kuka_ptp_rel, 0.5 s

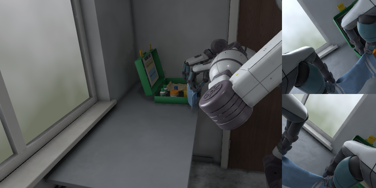R joints 0 13 4 133 25 -71 -8, 521 -218 165, 28 8 -96, 92 27 29, 0, tips 20 48 154, 31 62 155, 6 60 154. L joints 56 24 -88 129 -6 -108 88, 470 -75 166, 28 2 -96, -96 -5 -28, 0, tips 23 -46 154, 31 -63 155, 8 -60 154. Torso joints 558. Base. Camera 377 979 560, 33 -87 -36, -94 -32 -9

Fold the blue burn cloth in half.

R: PTP_REL {A1 -8.86, A2 1.60, A3 11.10, A4 2.68, A5 -1.53, A6 6.12, A7 7.26}
R: GRIP(0.1)
L: PTP_REL {A1 2.50, A2 -7.69, A3 -3.37, A4 -5.61, A5 0.53, A6 9.23, A7 -4.90}
